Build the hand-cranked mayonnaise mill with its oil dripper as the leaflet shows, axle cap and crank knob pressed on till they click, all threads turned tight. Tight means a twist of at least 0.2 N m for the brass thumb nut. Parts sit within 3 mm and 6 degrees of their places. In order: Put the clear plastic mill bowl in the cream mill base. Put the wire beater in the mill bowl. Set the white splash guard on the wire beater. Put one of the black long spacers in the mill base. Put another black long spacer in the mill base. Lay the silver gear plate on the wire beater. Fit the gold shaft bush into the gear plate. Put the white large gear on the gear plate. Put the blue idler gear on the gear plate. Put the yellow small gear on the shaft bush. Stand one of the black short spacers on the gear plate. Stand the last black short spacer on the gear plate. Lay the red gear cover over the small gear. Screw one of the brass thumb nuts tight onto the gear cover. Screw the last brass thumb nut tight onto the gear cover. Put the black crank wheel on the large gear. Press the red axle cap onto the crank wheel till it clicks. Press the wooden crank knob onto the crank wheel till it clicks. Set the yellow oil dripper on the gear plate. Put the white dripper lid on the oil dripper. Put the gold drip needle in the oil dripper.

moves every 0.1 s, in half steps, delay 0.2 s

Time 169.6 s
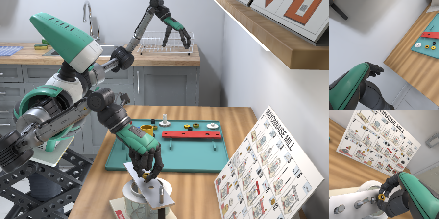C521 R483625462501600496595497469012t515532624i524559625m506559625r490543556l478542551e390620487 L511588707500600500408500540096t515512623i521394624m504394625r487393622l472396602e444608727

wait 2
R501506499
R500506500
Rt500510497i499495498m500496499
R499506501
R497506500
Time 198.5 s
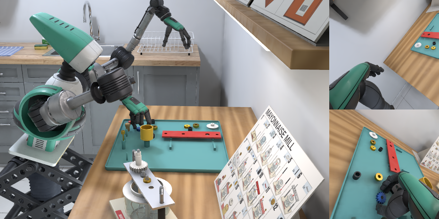C521 R472656614500600500588500453033t515523624i524571625m506571625r490541566l479540560e457589543 L512588707500600500408500540096t515512623i521394624m504394625r487393622l472396602e444608728

Ri500495500m500495500
Rt500501500i500495500m500495500
Rt500502499i500499499m500499499
Rt501507498i499498499m500498499r500500499l500500499
Rt501512497i499497499m500497498r500500497l500500497
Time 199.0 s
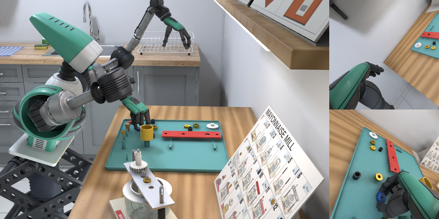C521 R472656614500600500588500453022t515527625i524564626m506564626r490541566l479540560e456589543 L512588707500600500408500540096t515512623i521394624m504394625r487393622l472396602e444608728

Rt501512497i499495499m500496498
Rm500495498r500500497l501500497
R500502500i499494498r500500497
Rl500500498
Rr500500497l500500498
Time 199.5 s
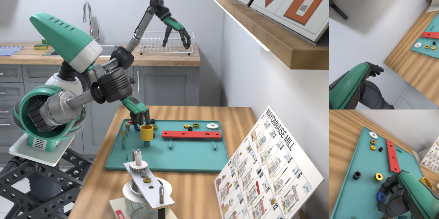C521 R472656614500600500588500453020t515529624i524564625m506564625r490541563l479540556e457589543 L512588707500600500408500540096t515512623i521394624m504394625r487393622l472396602e444608728

hold
R499490499r499500497l500501498
R499472499
R501454483500498500500
R502444458500494500500r500501499l500501498
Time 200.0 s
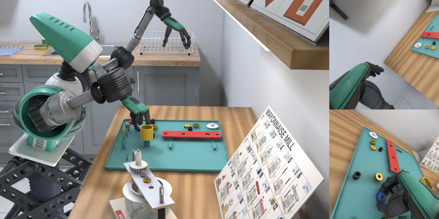C521 R472656614500600500588500453020t515529624i523564625m507564625r491540559l479540554e456589543 L512588707500600500408500540096t515512623i521394624m504394625r487393622l472396602e444608728

R504438429500490500500e455486414
R503436414500488500500e442492396
R505436407500486500500t500510498r500501499e434506390
R507436405500486500500e428516396
R508442401500486500500
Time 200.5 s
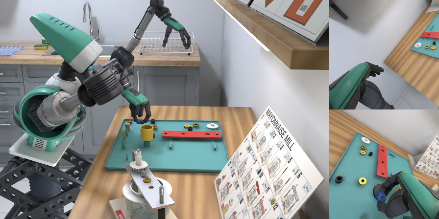C521 R473642602500600500591500459020t515529624i523564625m507564625r490541557l478541551e448586527 L512588707500600500408500540096t515512623i521394624m504394625r487393622l472396602e444608727

R506454395499484501500
R507466391499484501500
R507472389499484499500
R507472389499484499500
R507472389499484499500
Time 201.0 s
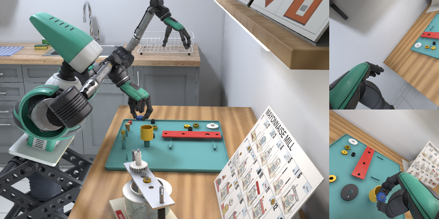C521 R475629576499600501596501471020t515529624i523564625m507563625r490542556l478541551e427595501 L512588707500600500408500540096t515512623i521394624m504394625r487393622l472396602e444608728

R507472389499484501500
R507472389499484501500
R507472389500484500500
R506472387499484499500
R506472387499484499500
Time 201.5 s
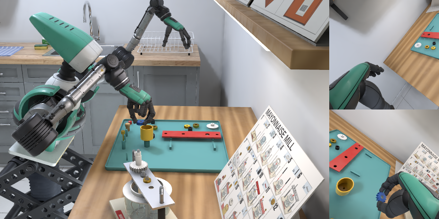C521 R476623550499600501599501484020t515529624i523564625m507563625r490542556l478541551e405610489 L511588707500600500408500540096t515512623i521394624m504394625r487393622l472396602e444608728

R507472389497484500500
R507472389499484501500
R507472389500484500500
R506472387499484499500
R506472387497484500500
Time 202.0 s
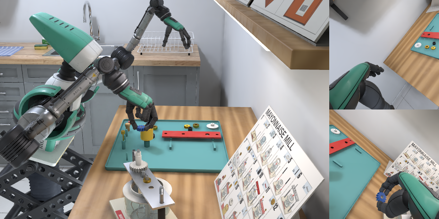C521 R478615518498600501600502500020t515529624i523564625m507563625r490542556l478541551e394616487 L511588707500600500408500540096t515512623i521394624m504394625r487393622l472396602e444608728

R506472387497484500500
R507474389499484501500
R507480389500484500500
R507494389499484499500
R507522405497486500500
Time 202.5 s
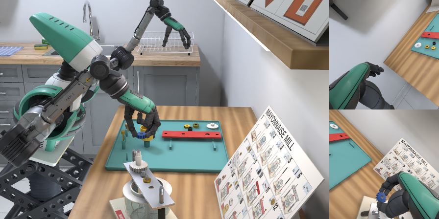C521 R480608489498600501599502514020t515529624i523564625m507563625r490542556l478541551e395615487 L512588706500600500408500540096t515512623i521394624m504394625r487393622l472396602e444608728

R505554434497490500500
R503566462
R500556479t500511497i500495499r500501499
R499534490
R499514496500498500500
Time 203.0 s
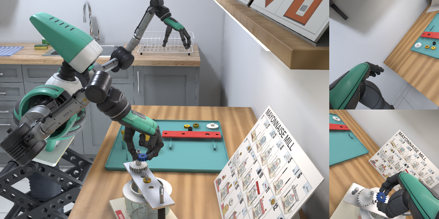C521 R481614469498600501597502525020t515529624i523564625m507563625r490542556l478541551e398615487 L512588706500600500408500540096t515512623i521394624m504394625r487393622l472396602e444608728

hold
R501498501500500500500
hold
hold
hold
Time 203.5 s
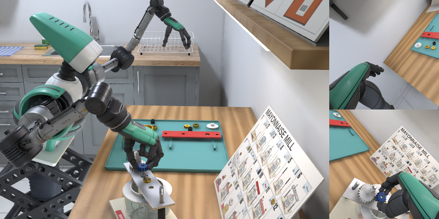C521 R481621467498600501597502526020t515529624i524564625m507564625r490543556l478541551e396616487 L512588707500600500408500540096t515512623i521394624m504394625r487393622l472396602e444608728

R500508500500498500500
R501514501501498501500
R501516501501498501500
R500512500
R499512499
R500510500
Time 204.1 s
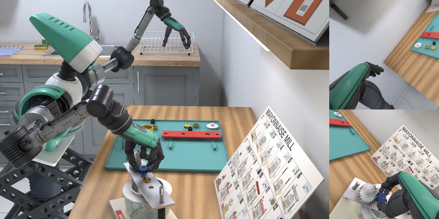C521 R481623467497600501596502526020t515529624i524564625m507564625r490543556l478541551e396617487 L512588706500600500408500540096t515512623i521394624m504394625r487393622l472396602e444608728

R500506500
R500502500
hold
hold
Rt500505499i499498500m500498500
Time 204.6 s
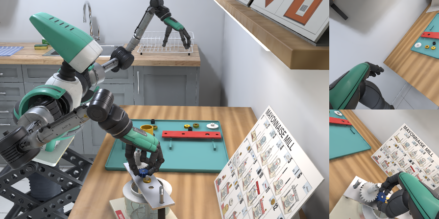C521 R481625467497600501596502527020t515529624i524564625m507564625r490543556l478541551e395617487 L512588706500600500408500540096t515512623i521394624m504394625r487393622l472396602e444608728

Rt501500500i500499500m500499500
Rt500499500i500501500m500501500
Rt500499500i500502500m500502500
Rt500498500i500503500m500503500
Rt500497500i500503500m500503500
Rt500495500i500505500m500506500r500499504l500499503
hold
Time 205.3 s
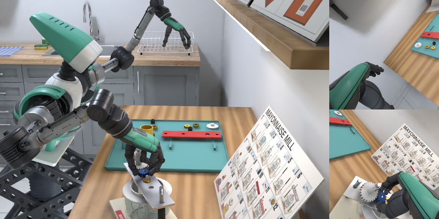C521 R481625467497600501596502527025t515526624i524567626m507567625r490543556l478541551e395617487 L512588706500600500408500540096t515512623i521394624m504394625r487393622l472396602e444608728

Rr500498507l501498506
Rr500499504l500499504
Rl500500502
Rr500500502l500500502
Ri499501500l501499503
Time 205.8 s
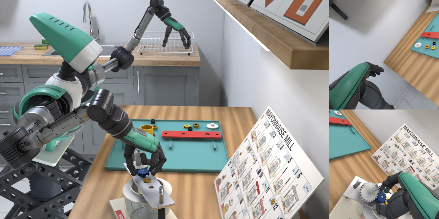C521 R481625467497600501596502527035t515522624i524571626m507572625r490541563l478540557e394617487 L512588706500600500408500540096t515512623i521394624m504394625r487393622l472396602e444608728

Rr500500502
Rr500500502
R499490501t500503500i500497500m500498500
R499472501t500508499i500494499m499496499r500500499l500501499
R502450509500498500500t500503500i500498500m500498500r500500501l500501500
R507432526500496500500t500499500
R513430550500492500500l500500501
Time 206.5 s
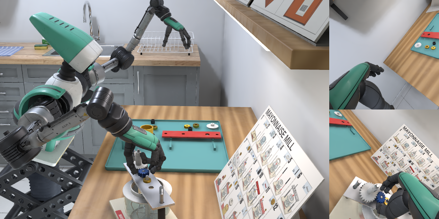C521 R481623467497600501596502527030t515525624i523569625m506570625r490541565l479539559e396617487 L512588706500600500408500540096t515512623i521394624m504394625r487393622l472396602e444608728

R519440572500488500500
R522468588500484500500
R524500599500484500500
R526524603500484500500
R527532605501482499500
